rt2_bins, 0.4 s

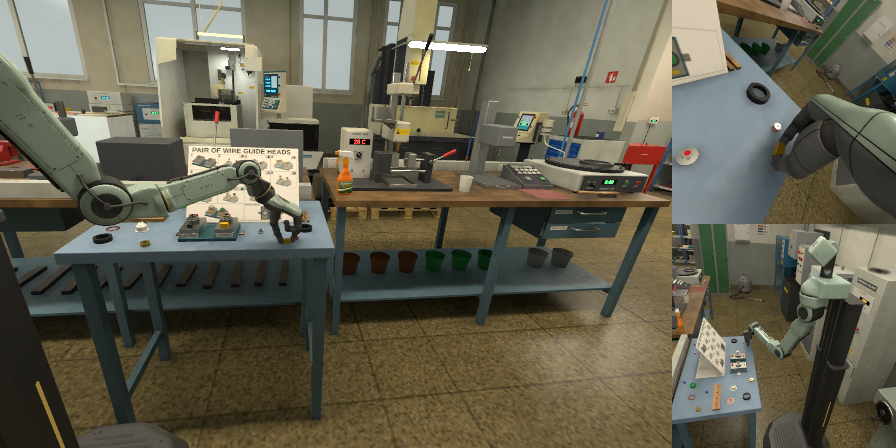R 377 -565 881, 0 0 -100, 22 -97 0, 9, tips 20 36 149, 21 75 151, 8 53 83, -14 49 74. Base. Camera -602 -560 1320, 92 -16 -37, -15 -99 5

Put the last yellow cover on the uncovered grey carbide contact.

0 128 129 138 128 128 128 255 128 128 128 128 128 128 128 128 124 128 129 125 128 128 128
